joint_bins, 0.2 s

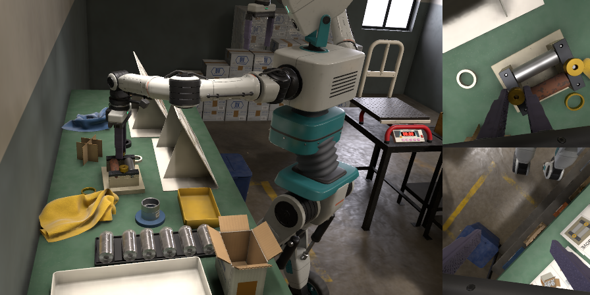R joints 142 26 -113 86 -45 97 -127, 420 -133 397, 0 0 -100, 0 100 0, 128. L joints 104 78 -115 81 -85 80 -137, 427 548 86, 0 0 -100, -66 75 0, 28. Torso joints 358. Base. Camera -694 1315 769, 59 -68 -43, -72 -68 9

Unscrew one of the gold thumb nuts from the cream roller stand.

128 128 128 128 128 128 128 255 125 129 133 128 128 129 215 0 128 128 128 128
